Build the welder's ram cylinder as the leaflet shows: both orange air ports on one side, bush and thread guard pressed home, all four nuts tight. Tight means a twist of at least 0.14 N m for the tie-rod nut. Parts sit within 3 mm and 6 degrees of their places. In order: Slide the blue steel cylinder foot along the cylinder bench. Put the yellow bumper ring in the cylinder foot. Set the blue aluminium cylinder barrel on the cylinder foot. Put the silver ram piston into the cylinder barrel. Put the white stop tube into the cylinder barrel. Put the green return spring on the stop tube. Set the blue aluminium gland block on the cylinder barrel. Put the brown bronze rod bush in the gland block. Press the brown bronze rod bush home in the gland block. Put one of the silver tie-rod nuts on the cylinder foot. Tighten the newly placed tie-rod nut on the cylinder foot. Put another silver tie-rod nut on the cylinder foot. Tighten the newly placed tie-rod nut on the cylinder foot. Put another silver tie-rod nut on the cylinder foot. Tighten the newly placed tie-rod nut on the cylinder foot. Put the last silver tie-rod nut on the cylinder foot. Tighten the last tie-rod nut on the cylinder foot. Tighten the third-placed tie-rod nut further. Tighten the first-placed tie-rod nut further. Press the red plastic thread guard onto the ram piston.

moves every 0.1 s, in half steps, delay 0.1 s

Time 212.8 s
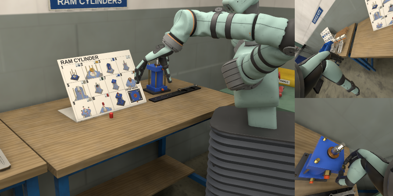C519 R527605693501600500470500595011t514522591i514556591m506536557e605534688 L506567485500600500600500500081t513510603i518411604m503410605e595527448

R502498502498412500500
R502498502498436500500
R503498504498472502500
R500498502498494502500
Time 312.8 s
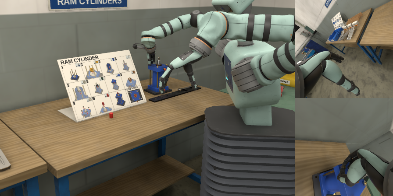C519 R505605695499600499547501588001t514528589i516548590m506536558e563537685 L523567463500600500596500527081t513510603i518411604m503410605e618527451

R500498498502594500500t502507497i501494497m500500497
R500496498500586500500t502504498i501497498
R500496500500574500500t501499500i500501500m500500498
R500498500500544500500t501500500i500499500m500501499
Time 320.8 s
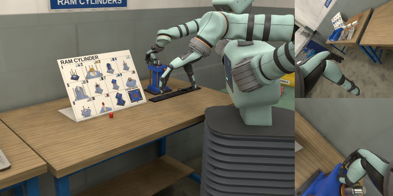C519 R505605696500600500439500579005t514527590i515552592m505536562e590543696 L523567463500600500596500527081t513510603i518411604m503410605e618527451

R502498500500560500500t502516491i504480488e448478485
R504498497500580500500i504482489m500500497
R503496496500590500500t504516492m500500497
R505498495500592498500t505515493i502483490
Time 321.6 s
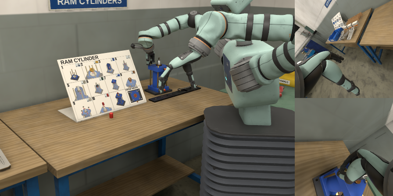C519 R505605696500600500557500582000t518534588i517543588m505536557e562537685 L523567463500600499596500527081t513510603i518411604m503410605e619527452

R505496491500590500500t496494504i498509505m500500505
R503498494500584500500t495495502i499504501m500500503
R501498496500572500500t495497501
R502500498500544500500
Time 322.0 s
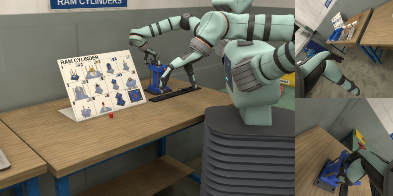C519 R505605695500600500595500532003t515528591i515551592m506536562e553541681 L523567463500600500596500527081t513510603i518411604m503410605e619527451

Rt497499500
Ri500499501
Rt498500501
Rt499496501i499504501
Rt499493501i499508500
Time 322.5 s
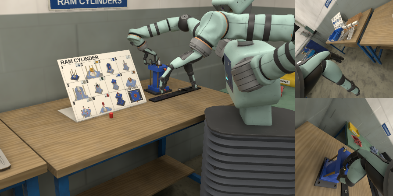C519 R505605695500600500597500526004t513527591i515550592m506536563e552542680 L523567463500600500596500527081t513510603i518411604m503410605e618527451

R502498500500492500500t499492501i498509500
R502498500500464500500t500493500i499508500
R502498502500432500500
R504498501500410500500t501499499i500501500
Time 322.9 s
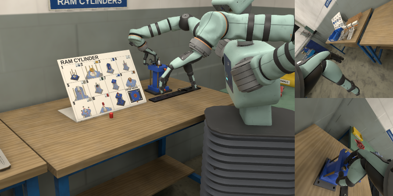C519 R505605695500600500586500551016t512519591i514559591m506536563e555540681 L523567463500600500596500527081t513510603i518411604m503410605e618527451

R504498501500402500500t502507498i501494499m500500498
R502498502498398500500t502514496i502487496m500500497
R502498502498398500500t503520492i503482492
R502498502500398502500t502515494i502487494m500500497
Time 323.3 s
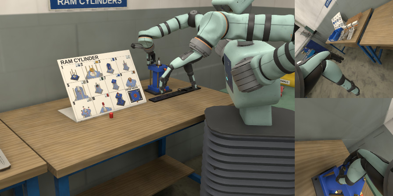C519 R505605695500600500525500597003t515527589i516549588m506536560e568537688 L523567463500600500596500527081t513510603i518411604m503410605e618527451

R503496504500398502500t499495502i498508504m500500502
R507496505498398500500t498492502i498511505m500500502
R509496505498400500500t497491502i498512505
R507498505498408500500t496493501i499504501m500501501
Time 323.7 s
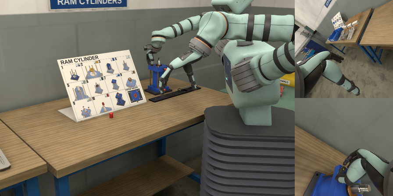C519 R505605695501600500449500586012t515522591i514557592m506536561e587541695 L523567463500600500596500527081t513510603i518411604m503410605e619527451

R501498504498422502500
R499498504498454502500i500498499
Rt499500500
R502500502498498500500
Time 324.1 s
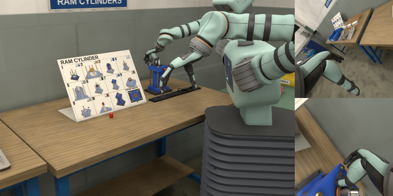C519 R505605696500600500421500561016t514518591i514557592m506537562e595544697 L523567463500600500596500527081t513510603i518411604m503410605e618527451

Rt499502499
Rt499503499
R503498504500502500500t500503500i501497500
R506498499500512500500t500505500i500495500
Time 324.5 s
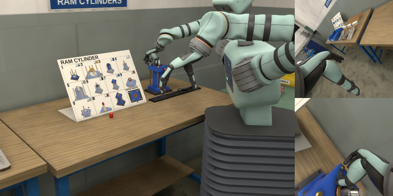C519 R505605695500600500421500561013t514521590i514556592m506537562e595544697 L523567463500600500596500527081t513510603i518411604m503410605e618527451

R507498495500520502500
R505498495500524502500t500504500i500495500
R504498497500524500500i500499500
R504498497500516500500t500502500
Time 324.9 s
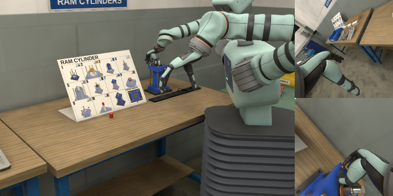C519 R506605695500600500433500574007t514525590i515553593m506537562e592543697 L523567463500600500596500527081t513510603i518411604m503410605e618527451

R504498497500512500500t500502500
R504498499500534500500t500503500
R504498499500562500500t501502499i501495498e446478485
R502498498500580500500t502509495i503487493m500500498
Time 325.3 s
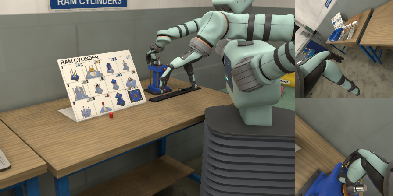C519 R506605695499600499455500589005t514528590i515554593m506537562e586541695 L523567463500600500596500527081t513510603i518411604m503410605e618527451

R502498498500590498500t502515491i504480488m500500497
R503498496500592498500t503517490i504479486
R505496495502594500500m500500497
R509496495500596500500m500500497
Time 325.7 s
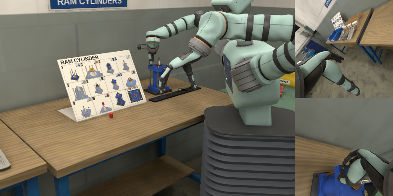C519 R505605695499600500522500598004t514528589i516552592m506537559e570537689 L522567463500600500596500527081t513510603i518411604m503410605e619527452

R511496492500596500500t503516491i503482488
R509492495500594500500t501511495i501493498m500500497
R509492495500592500500t500507498i500497501
R507492493500586500500t500503499i500500502m500500498
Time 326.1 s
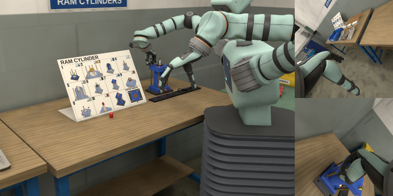C519 R506605695500600500580500559000t516534588i517541588m506537555e558539683 L523567463500600500596500527081t513510603i518411604m503410605e619527452

R505494493500574500500t498499501i499503503m500500498
R503496494500544500500t498496502i499505503
Rm500500501
R503498492m500500504
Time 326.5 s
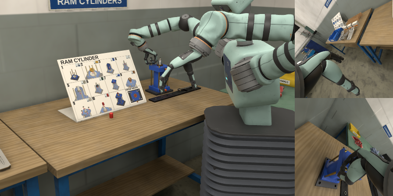C519 R506605695500600500596500528000t515531590i516542589m506537554e554541681 L523567464500600500596500527081t513510603i518411604m503410605e619527452

Rt500498501i499507503m500499505
Rm500500502
Rt500497501i499508503m500500502
R503496492500494500500t499494501i498510502m499500504
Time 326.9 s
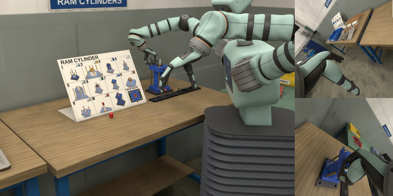C519 R506605695500600500596500528000t515531590i516546590m506537558e553541681 L523567464500600500596500527081t513510603i518411604m503410605e619527452

R503496494500464500500t499492501i498510502
R503498496500430502500t499492501i498508501
R504498499500410502500t500494501i499506501
R504498501500402500500t500496500m500500501
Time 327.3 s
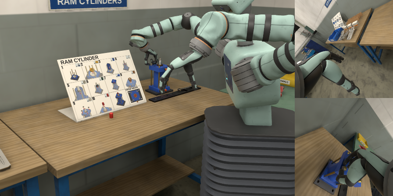C519 R506605694500600500573500568011t514523591i514556591m505536562e559538683 L523567463500600500596500527081t513510603i518411604m503410605e619527451

R503498504500400500500t500499500i499503501
R501498504500398500500t500501500
R500498502498398500500
R502498502498398500500t499503499i500498499
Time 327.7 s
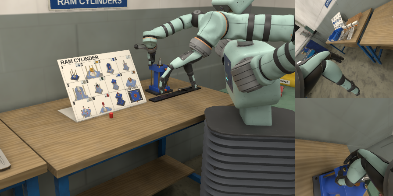C519 R506605694500600500504500600014t516521591i514559592m505536562e573537690 L523567463500600500596500527081t513510603i518411604m503410605e618527451

R504498503500398500500t499506498i501494498m500500498
R506498503500400500500t498509497i501492497m500500497
R507498505498408502500t497508497
R507498509496422503500t494499499i499502501m500500502
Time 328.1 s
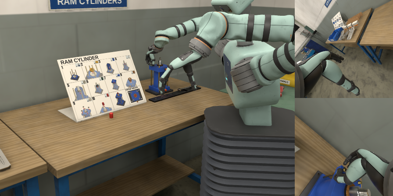C519 R505605694501600501434500575005t519526590i515552590m505536560e591543696 L523567463500600500596500527081t513510603i518411604m503410605e619527451

R507498509498454502500m500500502
R503498510498484502500t494495501i499504502
R501498506498498500500m500500501
Ri500501500
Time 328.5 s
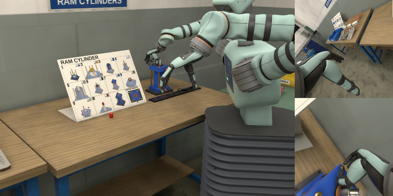C519 R506605695500600500420500559012t514522590i514556592m505536562e596544697 L523567463500600500596500527081t513510603i518411604m503410605e618527451

hold
hold
R508498499
R510498497500506500500
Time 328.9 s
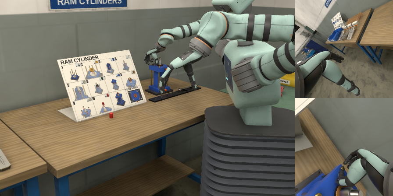C519 R506605695500600500420500560012t513522590i514556591m505536562e597545697 L523567463500600500596500527081t513510603i518411604m503410605e618527451

R510498497500534500500
R508500497498564500500t500499500
R504498497500576500500e438474486
R502496498502574500500
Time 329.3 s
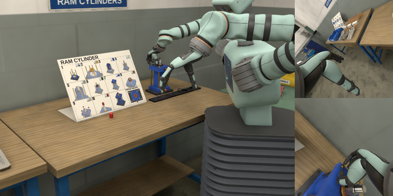C519 R507605694500600499449501586011t513522590i514556591m505536562e589542696 L523567463500600500596500527081t513510603i518411604m503410605e618527451

R500496498502548500500t502499501
Rt501500500
hold
Rt501500500
